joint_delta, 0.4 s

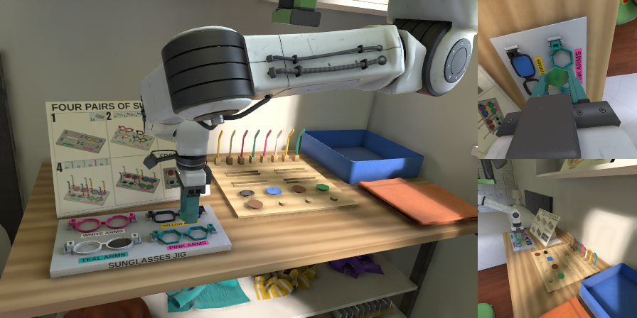R joints -109 87 117 104 -80 -65 85, 536 345 75, 0 0 -100, -99 -14 0, 41. Torso joints 462. Base. Camera -172 419 508, 90 -23 -37, -21 -97 9

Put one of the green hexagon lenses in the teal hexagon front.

R478486512428486521591495 B500500500
